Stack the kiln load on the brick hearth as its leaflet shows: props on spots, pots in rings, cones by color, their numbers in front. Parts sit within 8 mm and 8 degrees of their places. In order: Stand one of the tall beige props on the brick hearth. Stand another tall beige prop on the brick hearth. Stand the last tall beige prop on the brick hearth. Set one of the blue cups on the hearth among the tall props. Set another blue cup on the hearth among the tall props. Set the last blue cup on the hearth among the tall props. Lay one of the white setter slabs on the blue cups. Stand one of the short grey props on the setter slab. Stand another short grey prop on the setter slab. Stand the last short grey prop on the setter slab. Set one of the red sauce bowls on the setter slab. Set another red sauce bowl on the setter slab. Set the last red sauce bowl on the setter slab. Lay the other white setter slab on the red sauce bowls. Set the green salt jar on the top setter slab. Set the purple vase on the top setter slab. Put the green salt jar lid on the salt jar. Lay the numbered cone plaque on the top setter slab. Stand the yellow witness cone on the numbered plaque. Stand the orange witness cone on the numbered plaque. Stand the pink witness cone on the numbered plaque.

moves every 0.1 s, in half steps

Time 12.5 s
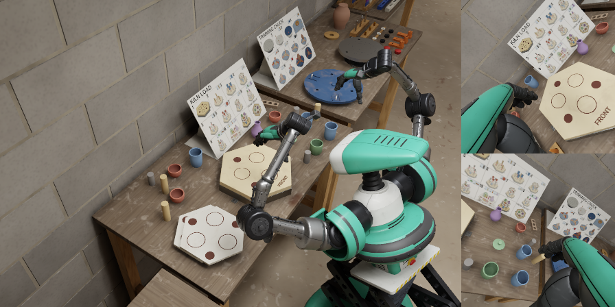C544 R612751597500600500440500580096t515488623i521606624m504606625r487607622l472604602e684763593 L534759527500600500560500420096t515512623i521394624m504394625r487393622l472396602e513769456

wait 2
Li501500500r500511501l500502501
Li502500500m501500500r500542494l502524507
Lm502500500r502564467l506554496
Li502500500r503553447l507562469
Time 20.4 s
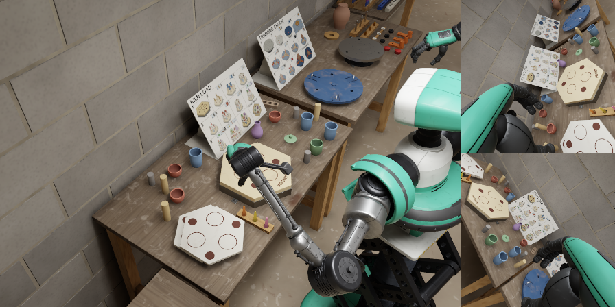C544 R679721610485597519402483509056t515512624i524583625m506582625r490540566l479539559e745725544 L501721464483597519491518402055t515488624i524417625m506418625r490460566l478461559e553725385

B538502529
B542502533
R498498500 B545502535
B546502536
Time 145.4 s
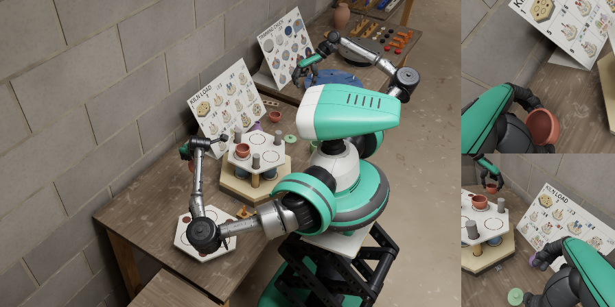C544 R575761630497594466400500509042t515518625i523575626m506575625r490540566l479539559e661736593 L463793549500600500542500409050t515488624i524424625m506423625r490459557l478460552e474768445

L582408547
L587414551
L593422554t501484498r500499499l500499499e499458582
L597432558e505456588
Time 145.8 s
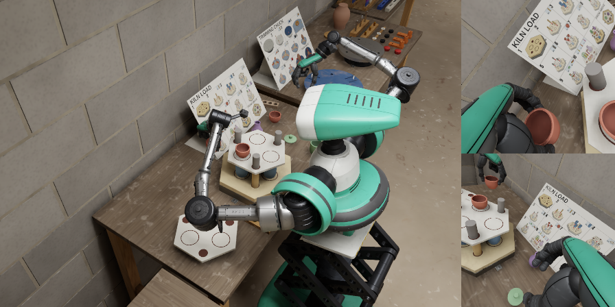C544 R575761630497594466400500509042t515518625i523575626m506575625r490540566l479539559e661735593 L481775559500600499542499409050t515488624i524424625m506423625r490458557l478459551e473761461

L601444560e514460591
L607460561e522468594
L610474563502500500500e530472594
L610492563e536480589
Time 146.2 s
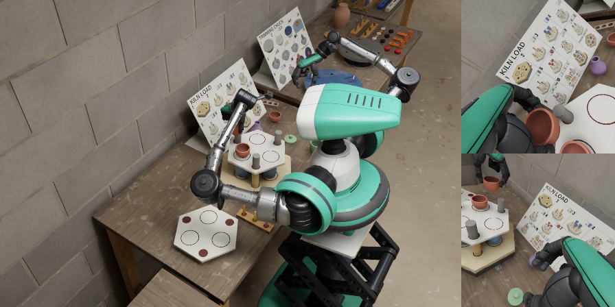C544 R575761630497594466400500509042t515518625i523575626m506575625r490540566l479539559e661735593 L504766572500600499542499409050t515488624i524424625m506423625r490457556l478458551e478753481

L603508558
L582538545
L557564531
L531576515
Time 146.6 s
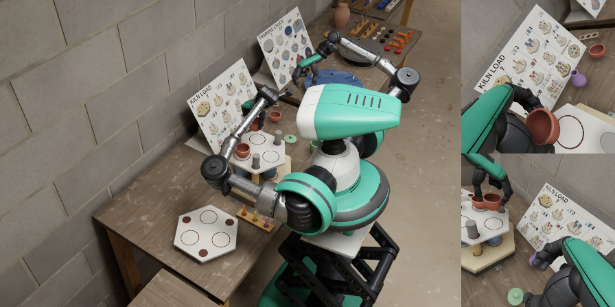C544 R575761630497594466400500509042t515518625i523575626m506575625r490540566l479539559e661736593 L522773582500600499542499409050t515488624i524424625m506423625r490457556l478458551e485754494

L512566505
L502538500
hold
hold
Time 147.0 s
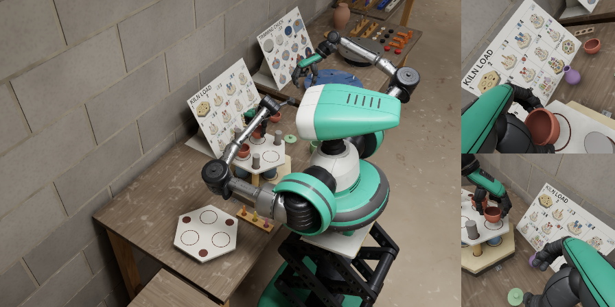C544 R574761630497594466400500509042t515518625i523575626m506575625r490540566l479539559e661736593 L523782583500600500542500409050t515488624i524424625m506423625r490457556l478458551e485759494

L500502500
L500512500
L500520502
L500522502
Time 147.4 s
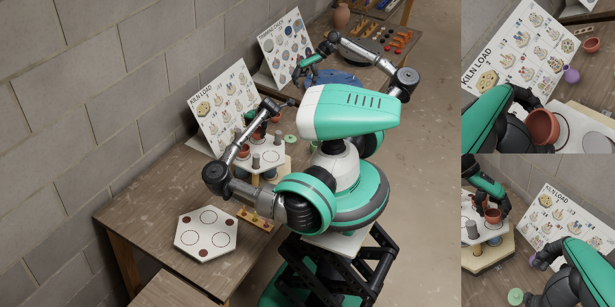C544 R575761630497594466400500509042t515518625i523575626m506575625r490540566l479539559e661736593 L523785583500600500542500409050t515488624i524424625m506423625r490457556l478458551e485760494

L500520500
L500512500
L500504500
hold
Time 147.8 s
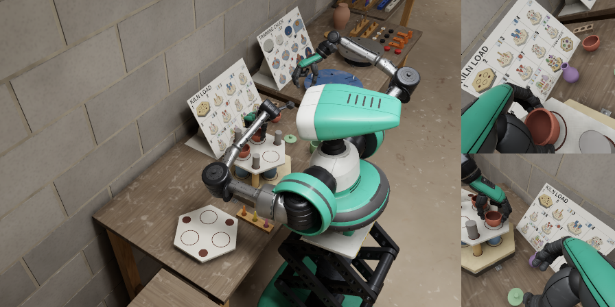C544 R575761630497594466400500509042t515518625i523575626m506575625r490540566l479539559e661735593 L523787584500600500542500409050t515488624i524424625m506423625r490457556l478458551e485762493

hold
Lt501492500i500504500m500504500
L500500500t500499500i500500501m500500501
Lt500501500i500499500m500499500e498492498
Lt500501500i500498500m500498500
Lt500502500i500498499m500498499
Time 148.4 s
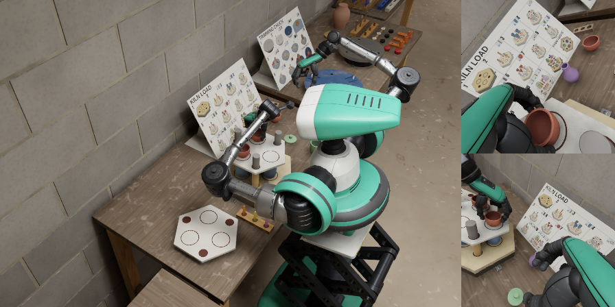C544 R575761630497594466400500509042t515518625i523575626m506575625r490540566l479539559e661735593 L523787584500600500542500409055t515491624i524421626m506421626r490457556l478458551e485761493

Lt500502500i500497500m500497500
Lt500508500i500490500m500491500r500500503l500502503
Li500489500m500490500r500501504l500501503
Lt500504500r500503504l501502506
Lr500502505l501501503
